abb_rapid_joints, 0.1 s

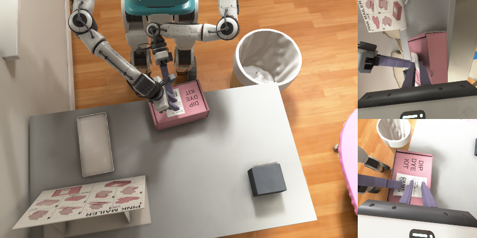R joints 77 8 -90 55 102 -66 -61, 545 53 871, -7 42 -91, 98 22 2, 27. L joints 59 8 -108 103 -2 -107 24, 481 32 865, 86 20 -47, -46 -11 -88, 13. Torso joints 401. Base. Camera 1039 26 2083, -33 3 -94, 4 100 2
T_ROB_R: MoveAbsJ [76.9,7.5,-90.1,54.9,101.7,-66.4,-60.9], vmax, fine, tool0;
T_ROB_R: g_MoveTo 26.9;
T_ROB_L: MoveAbsJ [58.7,8.2,-107.5,102.9,-1.6,-107.1,23.8], vmax, fine, tool0;
T_ROB_L: g_MoveTo 13.2;
Set_torso [401.0];
Set_base [0.0,0.0,0.0];

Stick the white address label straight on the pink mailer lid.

T_ROB_R: MoveAbsJ [75.8,6.8,-90.0,53.3,101.5,-66.1,-62.5], vmax, fine, tool0;
T_ROB_L: MoveAbsJ [58.7,8.2,-107.5,102.8,-1.6,-107.1,23.8], vmax, fine, tool0;
Set_base [0.1,0.1,0.0];
